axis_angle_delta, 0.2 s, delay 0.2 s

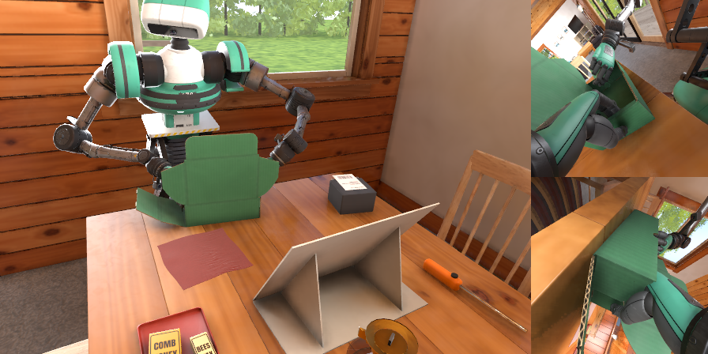R 488 -110 57, 93 -17 -33, 17 99 -2, 8, tips 16 35 124, 27 58 125, 5 57 126, -10 42 57, -22 41 51. L 477 111 44, -2 -16 -99, 17 97 -16, 4, tips 16 -37 123, 21 -55 124, 4 -56 123, -11 -45 57, -22 -42 51. Base. Camera 1428 -319 607, -80 40 -44, 43 90 4

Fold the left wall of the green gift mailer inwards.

right position: 0.1 -0.2 1.5; rotation: 0.20 0.98 0.00 16.1; gripper: 4.2; thumb: -0.1 -1.7 0.0; index: -0.3 1.7 0.1; middle: 0.1 1.8 -0.1; ring: 0.0 -0.1 0.7; little: 0.1 -0.2 0.7
left position: 0.1 0.0 -0.1; rotation: -0.39 0.55 0.74 0.4; gripper: 0.0; thumb: 0.4 -3.0 -1.5; index: -0.1 1.4 -0.6; middle: 0.1 1.2 -0.7; ring: 0.0 0.1 -0.1; little: 0.0 0.0 0.0
base: 0.0 0.0 0.0
